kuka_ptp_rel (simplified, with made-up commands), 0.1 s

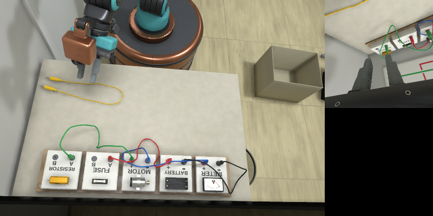R joints -4 -7 112 1 31 0, 732 46 175, 69 5 -72, -7 100 0, 25. Camera 983 293 789, -38 -3 -92, -37 92 12

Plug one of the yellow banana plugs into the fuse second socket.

PTP_REL {A1 0.08, A2 -0.11, A3 0.23, A4 0.09, A5 -0.13, A6 -0.14}
